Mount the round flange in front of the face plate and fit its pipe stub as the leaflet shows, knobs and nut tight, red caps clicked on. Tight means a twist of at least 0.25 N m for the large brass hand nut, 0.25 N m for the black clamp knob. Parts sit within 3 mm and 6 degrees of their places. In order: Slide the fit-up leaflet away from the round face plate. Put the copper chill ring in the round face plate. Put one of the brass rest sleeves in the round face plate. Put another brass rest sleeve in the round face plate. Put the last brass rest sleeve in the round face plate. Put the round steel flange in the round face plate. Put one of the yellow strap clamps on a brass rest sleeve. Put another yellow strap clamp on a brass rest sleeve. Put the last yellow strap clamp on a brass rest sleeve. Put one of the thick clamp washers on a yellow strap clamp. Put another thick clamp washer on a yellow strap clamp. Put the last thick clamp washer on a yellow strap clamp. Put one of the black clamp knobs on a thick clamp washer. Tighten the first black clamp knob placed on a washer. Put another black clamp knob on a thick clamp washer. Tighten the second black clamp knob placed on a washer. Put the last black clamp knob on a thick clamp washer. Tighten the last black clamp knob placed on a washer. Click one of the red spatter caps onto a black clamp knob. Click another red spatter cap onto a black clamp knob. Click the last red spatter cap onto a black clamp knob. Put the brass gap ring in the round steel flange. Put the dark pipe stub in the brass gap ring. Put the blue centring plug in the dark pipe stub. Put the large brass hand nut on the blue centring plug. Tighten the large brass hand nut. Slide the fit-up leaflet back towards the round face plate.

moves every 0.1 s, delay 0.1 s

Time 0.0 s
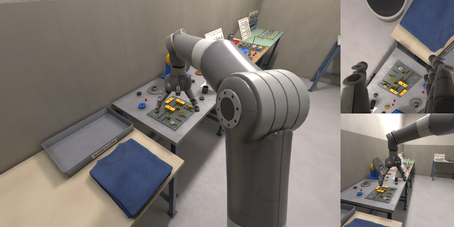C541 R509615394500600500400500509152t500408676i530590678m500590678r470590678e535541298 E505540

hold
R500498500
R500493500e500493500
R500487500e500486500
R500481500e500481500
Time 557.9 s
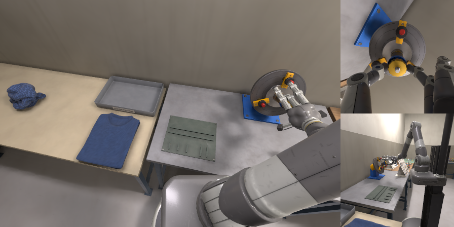C554 R643648367518542589450426545045t500465676i530610669m500533678r470602673e583537277 E500554

Rt500501500i500501499m500498500r500501500
R500501500500500501500t500500501i500498502m500501500r500494503
R500501500499497493500t500498500m500502500
R500500500496491481500t500497500m500503500
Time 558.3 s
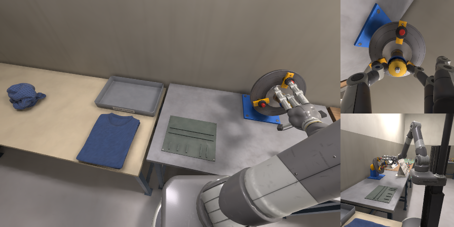C554 R643648367518542589446429545047t500464676i530607671m500535678r470600674e584537277 E500554

R500500500493486470500t500496500m500503500
R500500500492482462500
R499501501491480459500i500508494r500512493
R500501500491480458500i500512491r500516490
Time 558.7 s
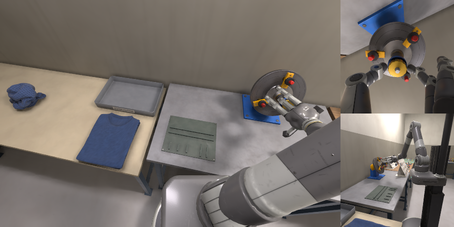C554 R643648367518543589408474531053t500461676i530609669m500538678r470601673e583537278 E500554

R500500500492480458500i500513490r500516490
R500500500492480458500i500509492r500513491
R500500500491481458500i500506495r500510492
R500500500491481459500r500507494e500500499
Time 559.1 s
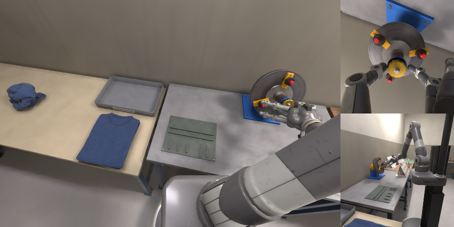C554 R643649367518542589408539500054t500461676i530623659m500538678r470620661e582537279 E500554

R500500500491480458500
R501501499492480458500
R500501500492480459500r500501499
R500500500491480458500
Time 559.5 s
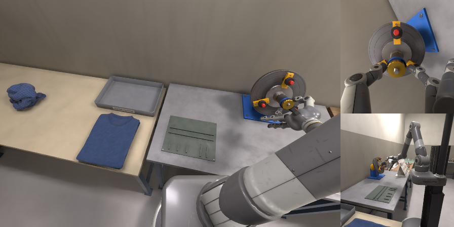C554 R643649367518542589454584470054t500460676i530624657m500538678r470624657e583537279 E500554

R500499500491481458500
R500500500491481458500
R500500500491480458500
R500500499491480459500e501501498
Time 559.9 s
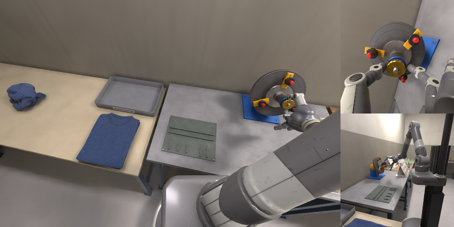C554 R643649367519542589525585454054t500460676i530624657m500538678r470624657e582537281 E500554

R500500499491480459500
R501500499491480458500
R500500501492480458500
R500500501492480459500
